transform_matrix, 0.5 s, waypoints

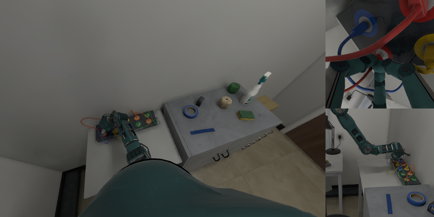R 552 296 75, -6 53 -85, -79 -54 -29, 5, tips 0 -14 152, -4 -2 146, -12 7 152. Base. Camera 102 -18 811, 59 -14 -79, -23 -97 0
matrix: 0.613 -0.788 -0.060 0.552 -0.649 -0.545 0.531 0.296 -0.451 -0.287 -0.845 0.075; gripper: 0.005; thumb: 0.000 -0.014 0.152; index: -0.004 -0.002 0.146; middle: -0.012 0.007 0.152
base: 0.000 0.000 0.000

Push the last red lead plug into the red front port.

matrix: 0.602 -0.797 -0.049 0.551 -0.659 -0.531 0.533 0.296 -0.451 -0.288 -0.845 0.072; gripper: 0.002; thumb: 0.000 0.002 0.143; index: -0.014 -0.008 0.138; middle: 0.008 -0.005 0.138
